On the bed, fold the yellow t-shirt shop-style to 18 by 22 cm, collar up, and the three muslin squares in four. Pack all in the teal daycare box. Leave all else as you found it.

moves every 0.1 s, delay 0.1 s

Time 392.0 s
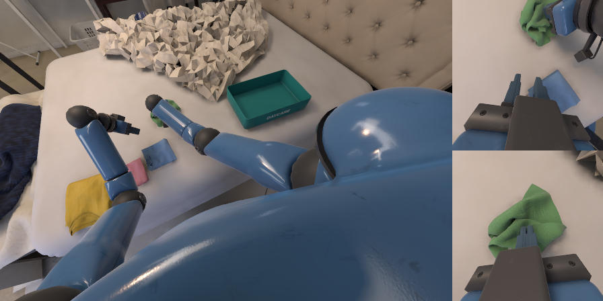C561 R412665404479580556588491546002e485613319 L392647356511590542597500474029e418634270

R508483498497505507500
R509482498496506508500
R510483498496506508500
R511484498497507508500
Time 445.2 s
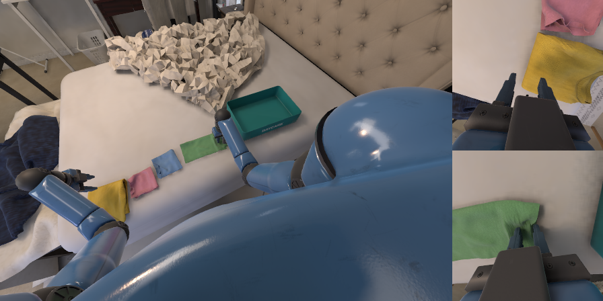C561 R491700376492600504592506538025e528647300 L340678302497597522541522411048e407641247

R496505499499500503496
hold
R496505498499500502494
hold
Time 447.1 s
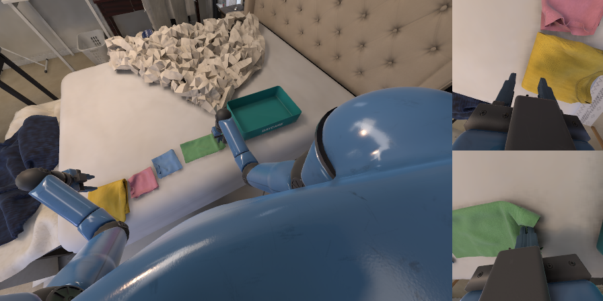C561 R489700375487599502592511538003e528647301 L340678302497597522541522411048e407641247

R499498499502500498500
R500493499503500497500
R500488500504500496500
R500487500504500496500
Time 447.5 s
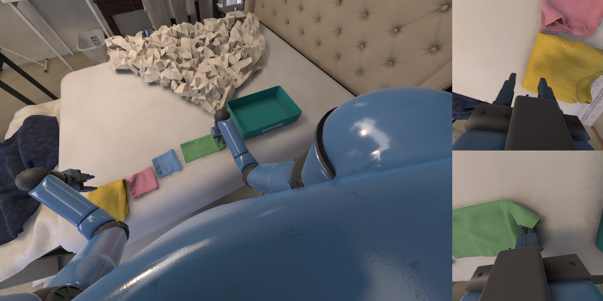C561 R489698375490599505592507539003e528648299 L341678302497597522541521411048e407641246

R500488500504500496500
R499490500503500496500
R499494500502500497500
R500496501502500498500
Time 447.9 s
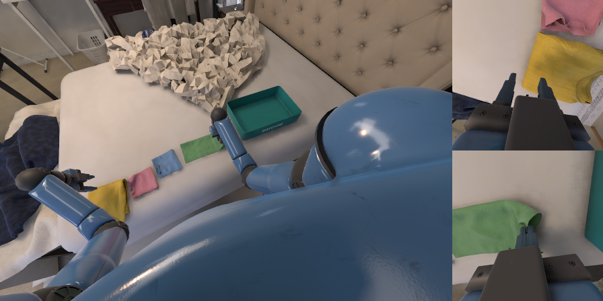C561 R489692374496599511592499539003e527648298 L341678302497597522541522411048e407641246

hold
hold
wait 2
R499498499500500499500
R497495499501500497500
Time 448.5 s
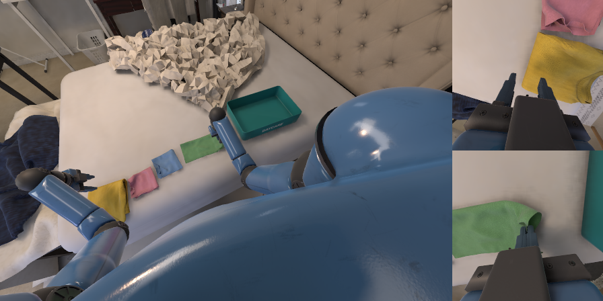C561 R489691375498599512592497539003e527648298 L341678302497597522541521411048e407641246

R494490498503499495500
R491487497504498493500
R489485495505499492500
R487485494505499491500
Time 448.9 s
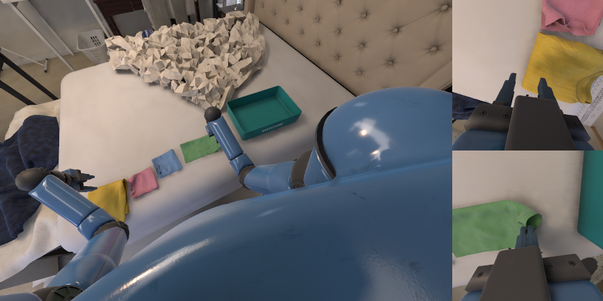C561 R487687374505599516591489540003e524647298 L341678302497597522541521411048e407641246

R485486494506499491500
R484487494506499491500
R483488493506500491500
R482489492506500491500
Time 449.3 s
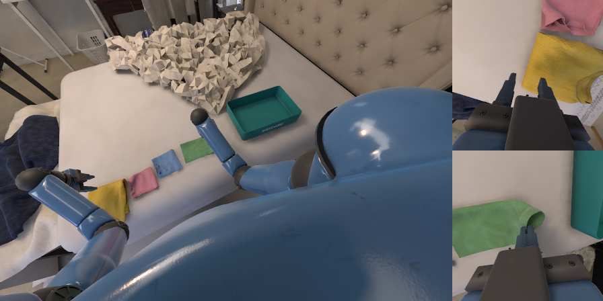C561 R480680371518595525588473540003e519646297 L341678302497597522541521411048e407641246

R481492491506500492500
R480495491507500492500
R480498491507501493500
R480500492506501494500
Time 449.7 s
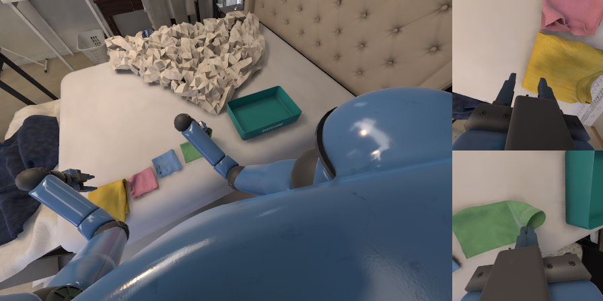C561 R472676368530589534583458536003e512644296 L341678302497597522541521411048e407641246

R479500492506501494500
R479501491506502495500
R479502491506502496500
R480504491505502496500
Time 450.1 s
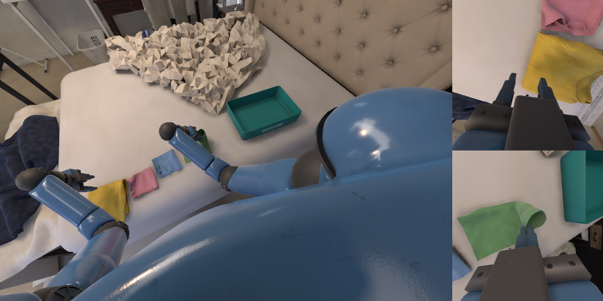C561 R463675364539582541580448529003e505642295 L341678302497597522541521411048e407641246

R481507492504503497500
R481511493504504498500
R482514493504504498500
R483515493503503498500
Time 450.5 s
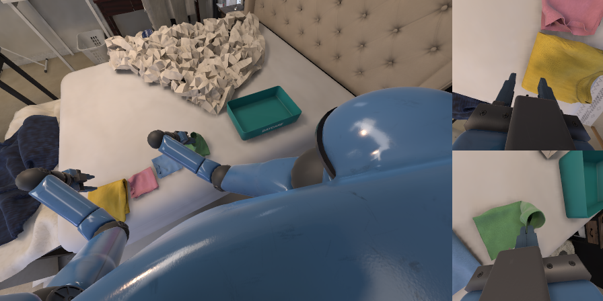C561 R454678360545577545578442522003e497638295 L341678302497597522541521411048e407641246

R484516493503503499500
R485516493502503500500
R487516495501502500500
R490515496501502500500
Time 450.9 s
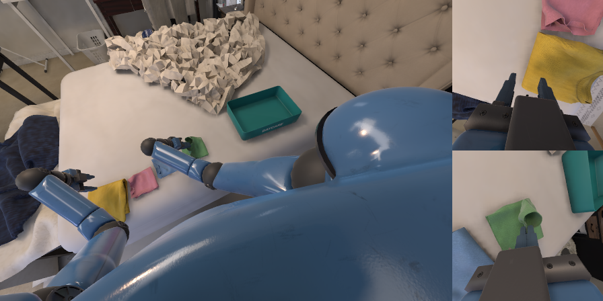C561 R447684357549574546578439515003e489632295 L341678302497597522541521411048e407641246

R493512497
R495509498
hold
hold
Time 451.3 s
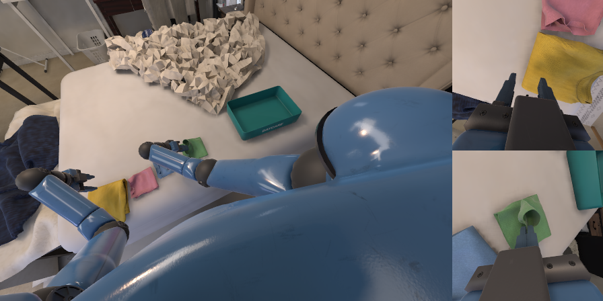C561 R444689356550573546578439513003e484628296 L341678302497597522541521411048e407641246

hold
hold
hold
R499503500
R498504499500500501500
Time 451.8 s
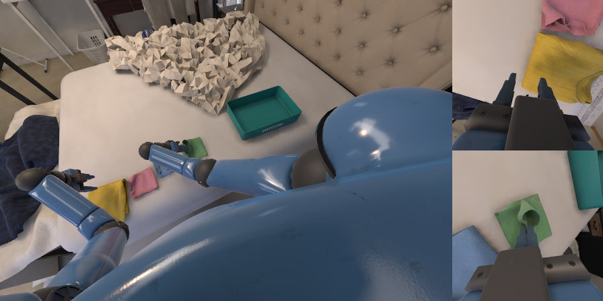C561 R444690356550574546578439513003e484628296 L341678302497597522541521411048e407641246

R496506499500500502500
R495508498500500502500
R494510498501499502500
R494511498501499503500
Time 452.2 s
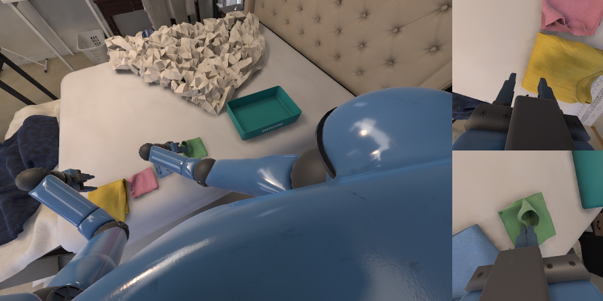C561 R442692355548575546579441513003e484627296 L341678302497597522541521411048e407641246

R495510498500500503500
R495509498500499503500
R496507499
R498505499500500501500
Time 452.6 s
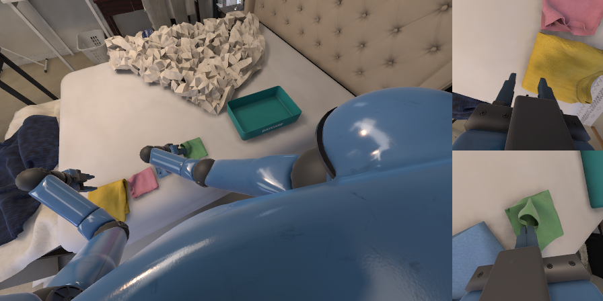C561 R440696354544576547582444514003e483627296 L341678302497597522541521411048e407641246

hold
R499502500
R499502500
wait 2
R500501500500500500504
hold
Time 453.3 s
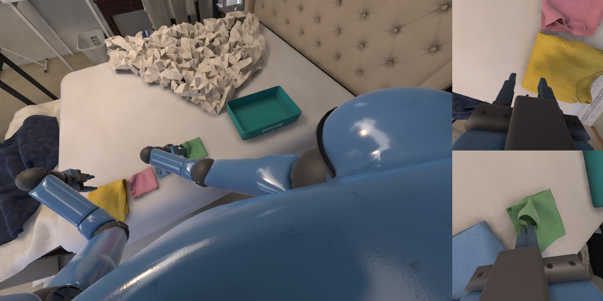C561 R439697354544577547582444514003e483626296 L341678302497597522541521411048e407641246

R499501500500500500507
hold
hold
R500501500500500500497
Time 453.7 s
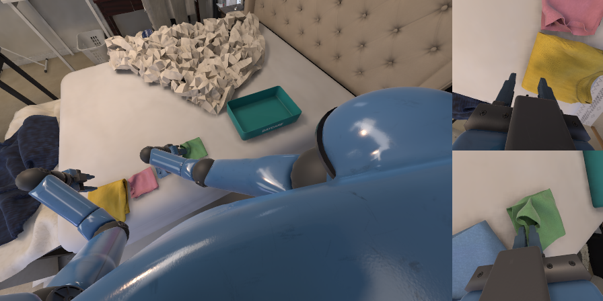C561 R439696354544577547582444514010e483627296 L341678302497597522541521411048e407641246

hold
hold
R499501501500500500508
hold
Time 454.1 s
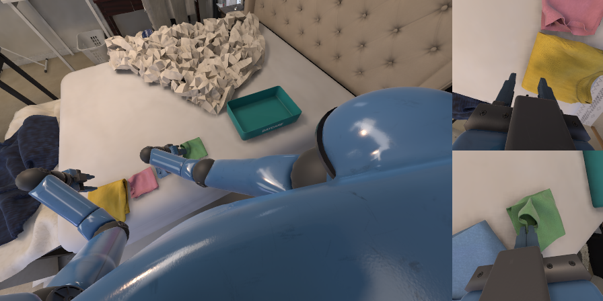C561 R440696354544577547582445514004e483627296 L341678302497597522541521411048e407641246

hold
hold
hold
hold
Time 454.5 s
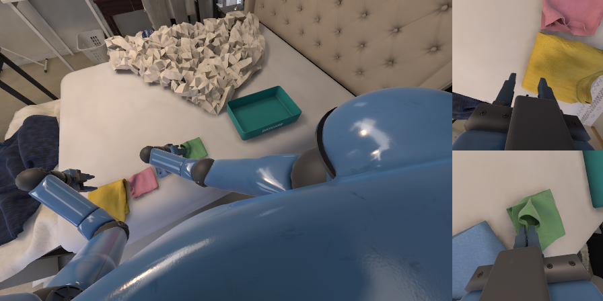C561 R439696354544577547582445514008e483626296 L341678302497597522541521411048e407641246

R500501500500500500505
hold
hold
hold
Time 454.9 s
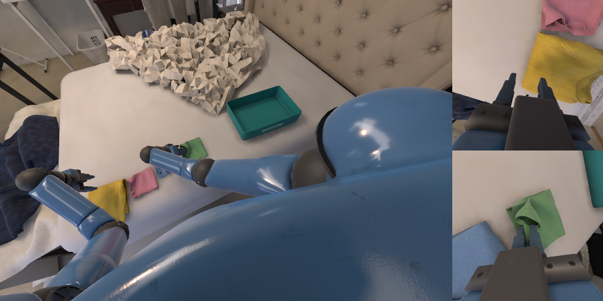C561 R440696354544577547582445514013e483627296 L341678302497597522541521411048e407641246

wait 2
R497501499500499501500
R495501497500499502500
R492501495500499503500
R489501495499498504500
R489500494499498505500
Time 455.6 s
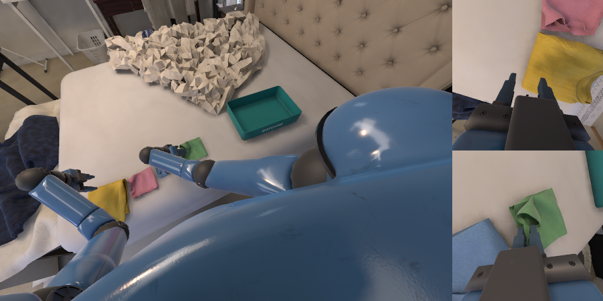C561 R438696353541578547583447515013e483628295 L341678302497597522541521411048e407641246

R490499494499498505500
R491495494499499504500
R493490495499499503500
R495487496499499503500
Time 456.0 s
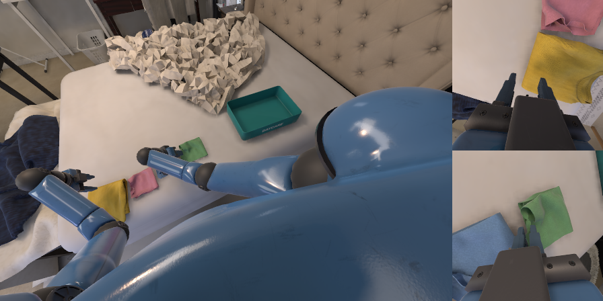C561 R433695350535581547586453518013e485629293 L341678302497597522541521411048e407641246

R498487497498499502500
R499487498498499503500
R499487499499499503500
R500488499499499503500
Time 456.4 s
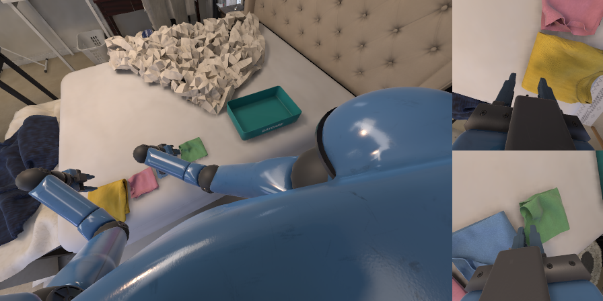C561 R432688349530584546588457521013e488632292 L341678302497597522541521411048e407641246

R501489499499499503500
R501492499499499502500
R501496499
R500498500
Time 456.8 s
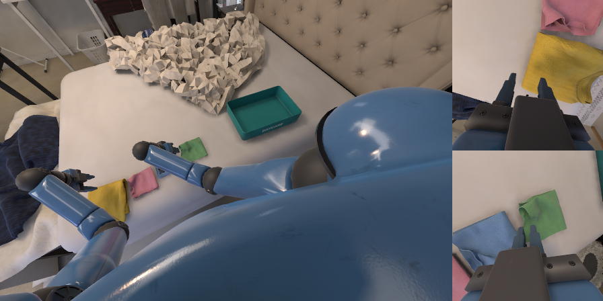C561 R432683348526586545589461523013e490635291 L341678302497597522541521411048e407641246

R500500500500500500500
hold
hold
R503501502499499501500 L500501500498500499500
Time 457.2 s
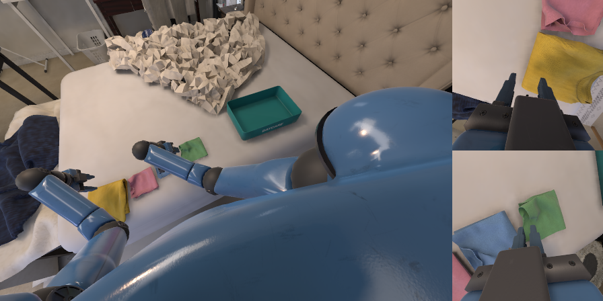C561 R432682348525586545589462523013e491635291 L341678302497597522541521411048e407641246

R507501504497499503505 L500501500497500499500
R513501507494499505500 L500502500496501498500
R518501509492497506510 L501504499494502498503
R521501511491497507500 L501504499493502497500
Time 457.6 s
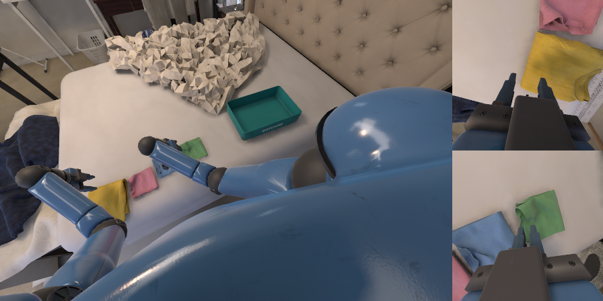C561 R436682351520590539591468527013e495637292 L340678302499599517541516410048e406640248

R523502511491497508514 L501505499492502497505
R522502511491497508500 L500507498492502497500
R521501510491497507504 L500507498492502497500
R520501510491497507500 L500507498492502497500
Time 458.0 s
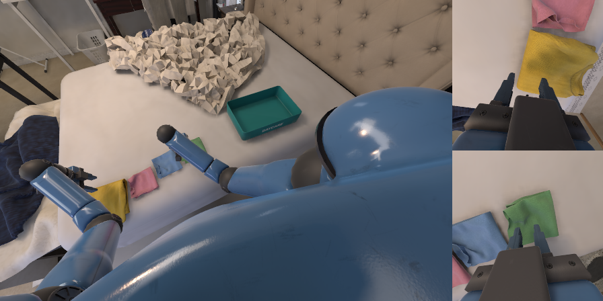C561 R446682355507596527592483535031e505642294 L341680301504600505538503408053e403637252

R519501510492497506504 L501508499493501497504
R519502509493498506500 L501509498493501497500
R518504508493498506500 L500509498493502498500
R517509508493498505500 L501511497493502498500
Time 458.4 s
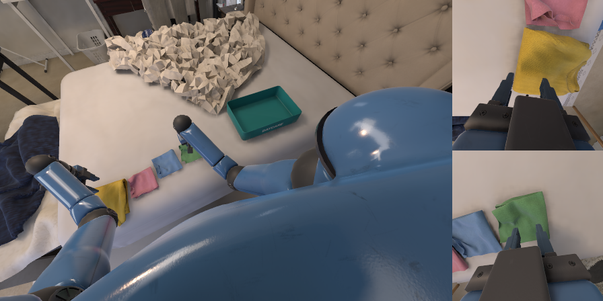C561 R454683359496599516592497540035e512644296 L341684300509599493536491407057e400634255

R516515508493498505500 L501512497493502498500
R514520507494498504500 L501512498494501498500
R511521506496499504503 L500511498495501498500
R508516504497499503500 L500509498496501498500
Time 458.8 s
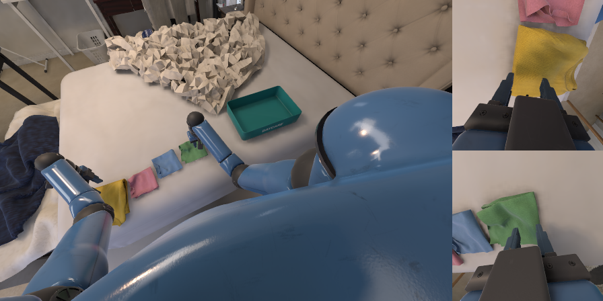C561 R461689362489599506590508543035e517645298 L341688299511598484534481408057e397630259

R505511502 L500506499
L500503499499500500500
R501502500500500500500
L500501500
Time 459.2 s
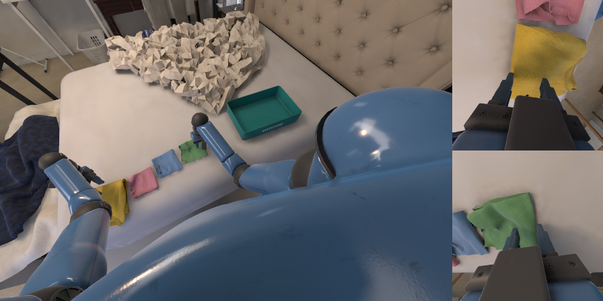C561 R463693363487599504590510543038e519646298 L341690299513597480533477408057e396628260

hold
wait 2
R500502500 L499502502
R501503500 L499503503500500500503
R502504501 L498504505
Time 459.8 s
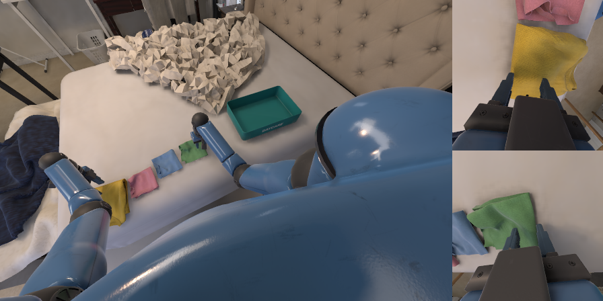C561 R463693363487599504590510543038e519646298 L341690299513597480533477408057e396628261

R502504501 L498505507500500500505
R502505501 L498507506
R501506500 L498509504
R500507500 L499509502
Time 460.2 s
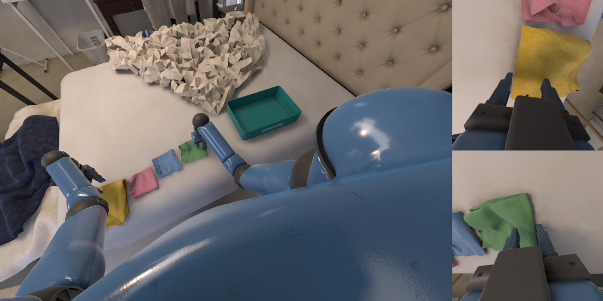C561 R464695364487599503590510543038e520646298 L341692301513597480533477408062e394626263

R500508500 L499510501
R500508500 L500511500
R500507500 L500510500
R500505500 L500508500
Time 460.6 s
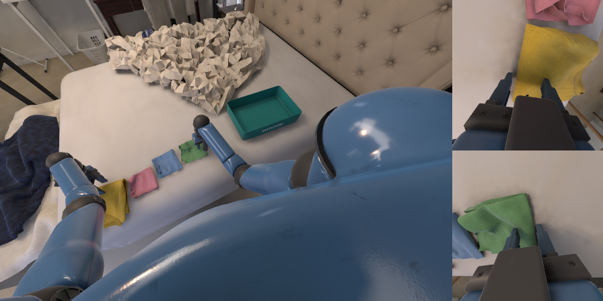C561 R464697364487599503590510543038e520646298 L340696302513597480533477408062e393624264

R500504500 L499505501
L499503500
hold
hold
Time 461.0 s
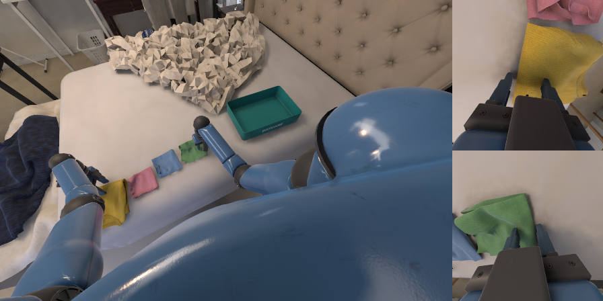C561 R464699364487599503590510543038e520646298 L340698302513597480533477408062e393623264

L500501501
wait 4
R500502500 L500502500
R500503500 L500504499
R500504500 L500505499
R500504500 L500505500
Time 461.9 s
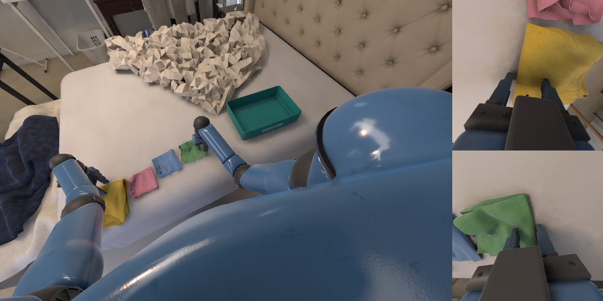C561 R464699364487599504590510543038e520646298 L341699302513597480533477408062e393623264

R499504500 L500504500
R499504500 L500505500
R499505500 L500506500
L499505500
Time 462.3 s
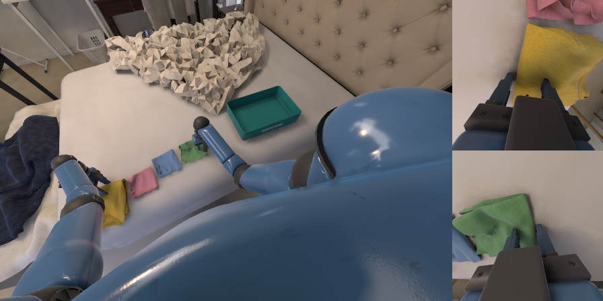C561 R463700364487599504590510543038e519646299 L341701302513597480533477408062e393623265

L499504500
hold
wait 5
L500503500
L500504500
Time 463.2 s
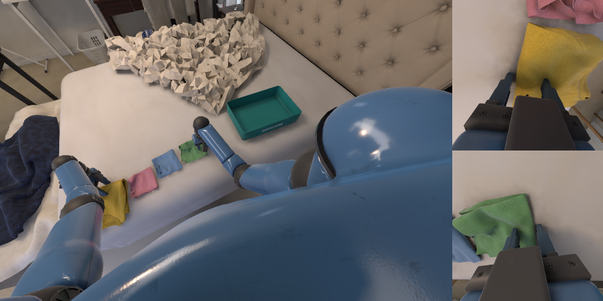C561 R463700364488599504590510543038e519646299 L341701301513597480533477408062e392623265

L500505500
L500506500
hold
hold
R499506500
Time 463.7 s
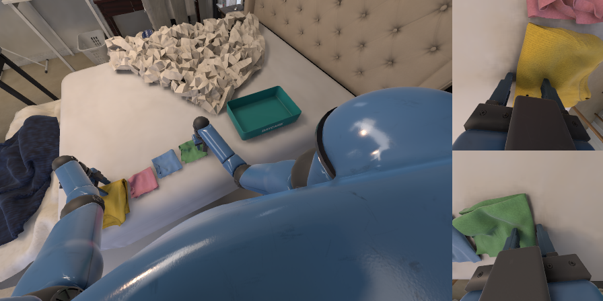C561 R463700364487599504590510543038e519646299 L340701302512597481533478408061e392623265

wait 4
R499505500 L500507499
R499505500499500501496 L500506499499500499494
hold
R498506500500500501492 L501506498499500499488
hold
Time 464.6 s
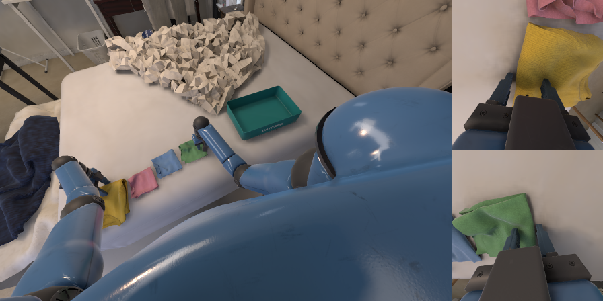C561 R463700364487599503590510543034e519646299 L340701302512597481533478408061e392623264

R497505499500500500494 L501506498499500499481
L501504498
R497504499499500501496 L501504497499500500490
L501505497499500500490
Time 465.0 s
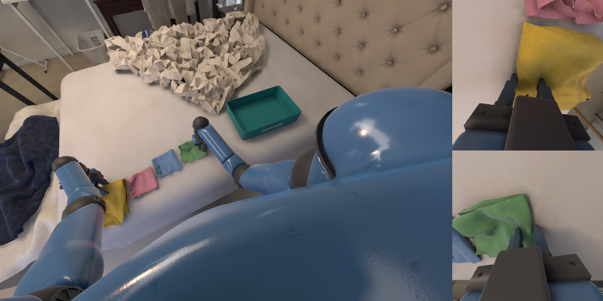C561 R463700364488599504590509543025e519646298 L341702301512597481532478408043e393624263

R497504499500500501496 L500504498500500500496
L500505498
R497505499500500501495 L500505499500500499492
L500505498
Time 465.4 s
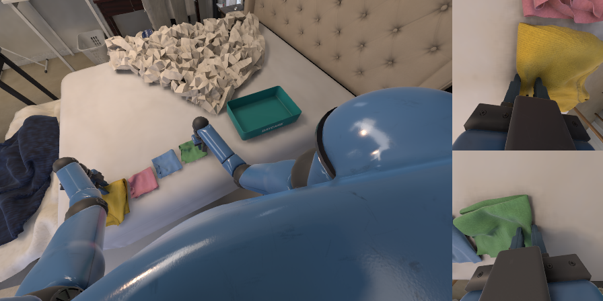C561 R463700364488599504590510543018e519646299 L341702300512597481532478408030e394626263

R498504499500500501495 L499505498500500500494
R498505499
R498505499500500500497 L500505499500500500492
hold
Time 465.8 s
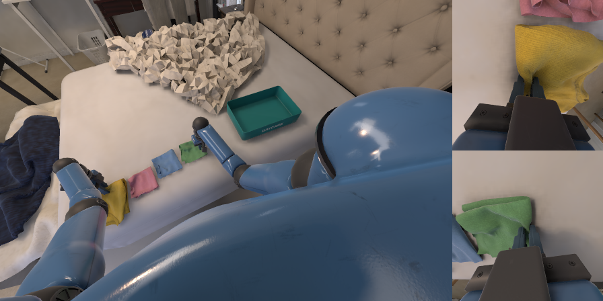C561 R462700364487599504590510543011e519646299 L341702299512597480532477408017e394626262

R498505500499500500497 L500506499500500500494
R498505500 L500506498
R498506500500500500500 L500506498500500499495
L500506498500500499495
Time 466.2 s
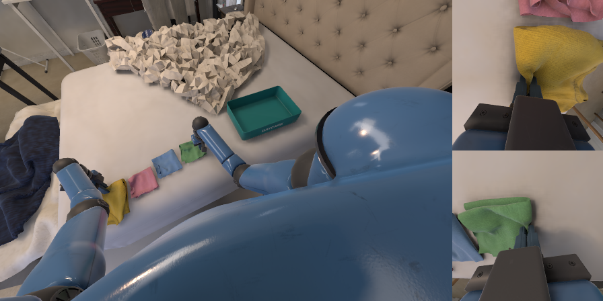C561 R462700364487599503590511543006e518646299 L341702299512597480532478408010e394627262

R498506500 L500506498500500500495
R498505500
hold
R499505500500500500490
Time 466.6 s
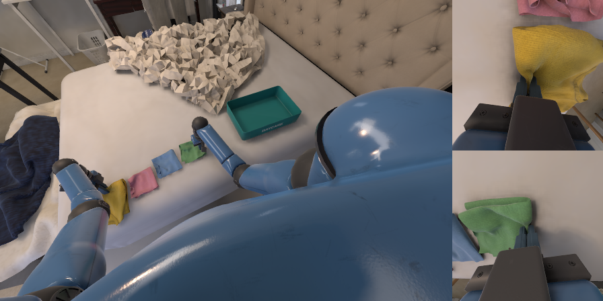C561 R461700363487599503590510543006e518646299 L341702299512597481532478408009e395627261

hold
hold
hold
hold
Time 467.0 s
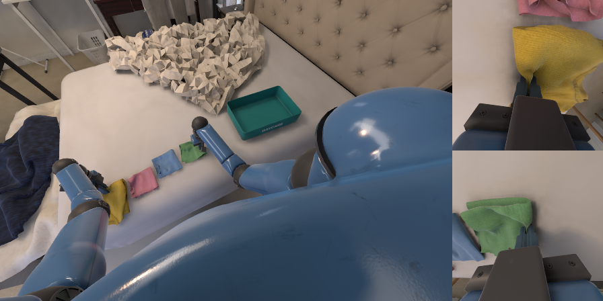C561 R461699363486599503590511543003e518646299 L341702299512597481532478408009e395627261

hold
hold
R500505500 L500503499
R499502500 L501501499
R499499500 L501497498
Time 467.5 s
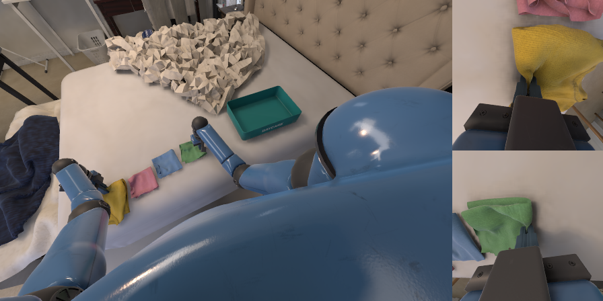C561 R461699363487599503590511543003e518646299 L342702298512597481532478408008e395628261

R498494499 L501492497
R497489499 L501488497
R497487498 L501485497
R497487498 L501484497
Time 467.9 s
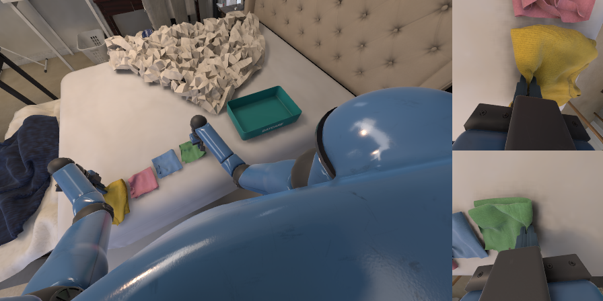C561 R461695362487599503590510543003e518646298 L343697297512597481532478408008e397630259

R497488499 L501485497
R497489499 L500487497
R498491499 L500489498
R499494500 L501492499
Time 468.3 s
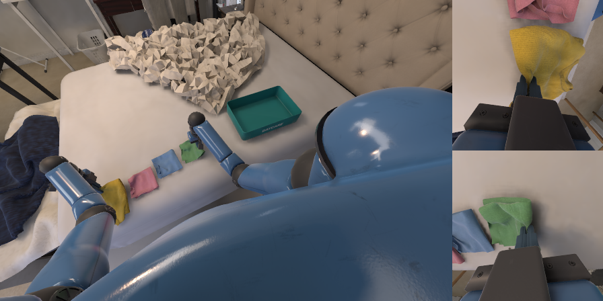C561 R459690362487599503590510543003e517645299 L343690295512597481532478408008e399632258

R499496500 L501495499
L500498499
hold
hold
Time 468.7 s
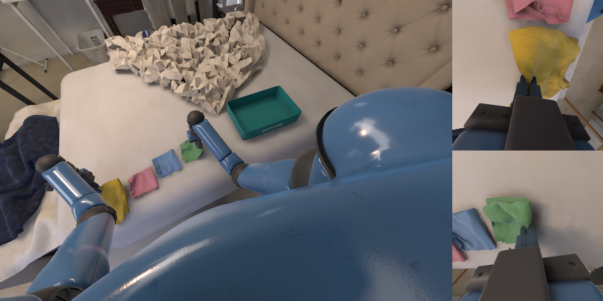C561 R459688362487599503590510543003e517645299 L343688295512597481532478408008e399632257

R500501500
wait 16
R500499500 L500499501501500501500
R499496501501500501500 L500496501503500502500
R499492501 L500493500505500503500
R499490501502501501500 L499490500507500505500
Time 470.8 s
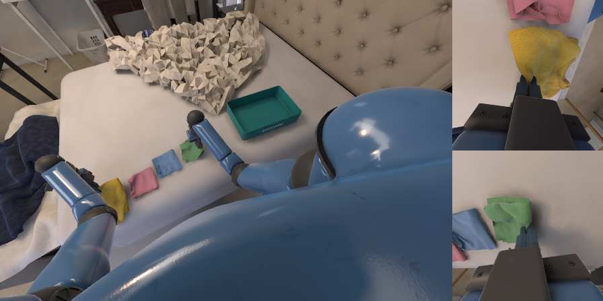C561 R459687362486599504590511543003e517645299 L343687295511598483532480408008e400633256

R497487503503501501500 L499487501509500506500
R497485503503500500500 L499485502510500506500
R497483504503500501500 L498484503510499506500
R497484504502501501500 L498485503510499506500
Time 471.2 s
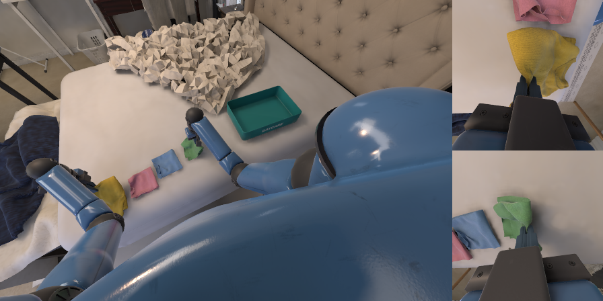C561 R458681363486599508590510543003e516645299 L343681296503600495533495406008e404638252

R497484504502501501500 L498484503509500506500
R496484504503500501500 L499483504508500505500
R496483505503500501500 L498483504508500505500
R496483505503501501500 L498482504508500504500
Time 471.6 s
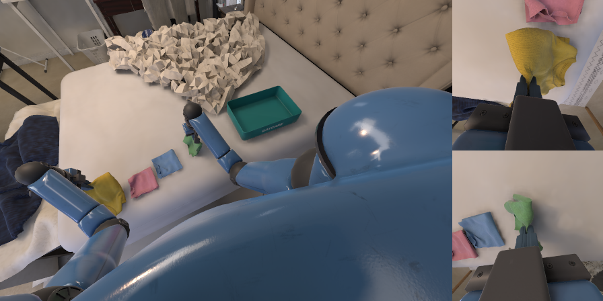C561 R456673365484598512590509542003e515644301 L342673297494599509534510406008e407641248

R496483505503501501500 L497482504507500504500
R496482506503500501500 L497482505506500504500
R497482507503500501500 L497481505506499503500
R497482507503500501500 L497480506507499503500
